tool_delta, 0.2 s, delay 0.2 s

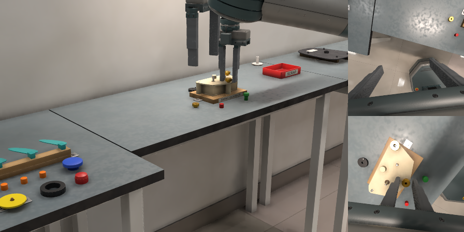R 182 419 1585, 0 100 0, 89 0 -45, 34. L 74 262 1216, 0 100 0, 44 0 90, 128. Camera 491, 0 33 94, 100 1 0

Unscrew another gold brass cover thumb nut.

R500500500500500452466 L500500500500500500500
